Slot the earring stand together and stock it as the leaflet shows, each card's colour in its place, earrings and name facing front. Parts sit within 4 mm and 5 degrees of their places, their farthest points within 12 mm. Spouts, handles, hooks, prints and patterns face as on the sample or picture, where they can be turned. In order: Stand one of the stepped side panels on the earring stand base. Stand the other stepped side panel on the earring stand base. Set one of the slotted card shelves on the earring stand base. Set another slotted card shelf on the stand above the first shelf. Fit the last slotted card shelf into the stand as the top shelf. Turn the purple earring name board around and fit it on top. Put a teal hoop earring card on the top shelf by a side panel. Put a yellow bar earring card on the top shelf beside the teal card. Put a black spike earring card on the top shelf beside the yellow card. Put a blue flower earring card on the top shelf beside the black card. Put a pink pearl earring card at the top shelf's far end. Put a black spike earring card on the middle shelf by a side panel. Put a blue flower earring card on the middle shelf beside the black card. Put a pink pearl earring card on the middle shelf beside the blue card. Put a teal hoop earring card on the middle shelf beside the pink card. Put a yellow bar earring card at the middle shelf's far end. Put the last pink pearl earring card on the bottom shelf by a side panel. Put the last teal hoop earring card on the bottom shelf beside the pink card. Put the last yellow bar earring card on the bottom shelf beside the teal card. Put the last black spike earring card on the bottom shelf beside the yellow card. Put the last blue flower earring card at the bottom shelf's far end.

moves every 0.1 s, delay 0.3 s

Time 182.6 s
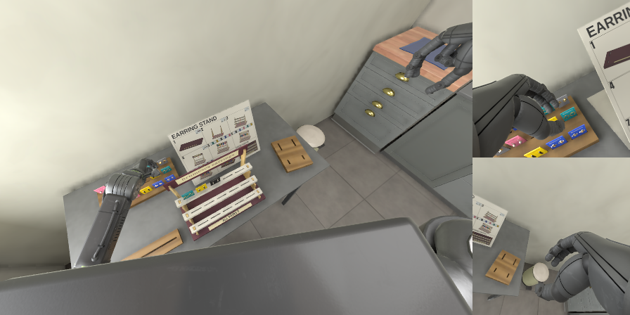C559 R588551322499600500486500599036t513515604i520563605m505563605r491534556l482532550e628539241 L421654327523594524554508416019t513477604i520445605m506445605r492466555l482467550e414618222

L488535497498501499500
L494526498
L498515499
hold
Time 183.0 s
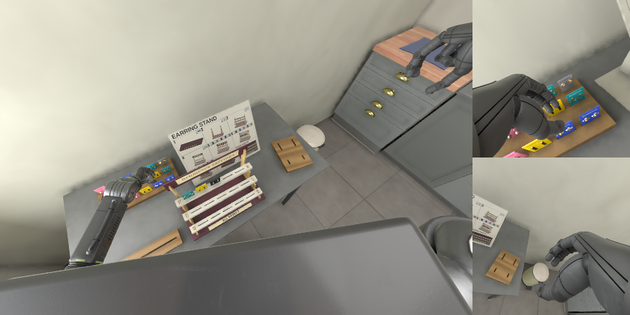C559 R588551322499600500486500599036t513515604i520563605m505563605r491534556l482532550e628539241 L410672326526595517552501414019t513477604i520445605m506445605r492466555l482467550e410616224

hold
hold
hold
hold
